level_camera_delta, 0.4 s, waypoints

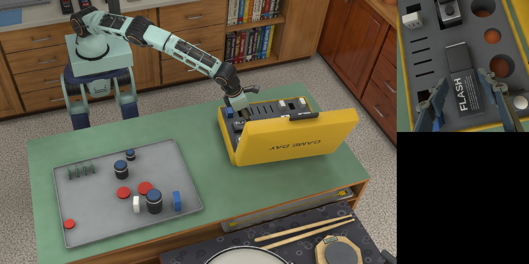R 234 1299 1254, 41 91 8, 20 -1 -98, 60. Base. Camera 2294, 2 74 67, 100 -2 0

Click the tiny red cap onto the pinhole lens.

R440466484504521509489 B500500500
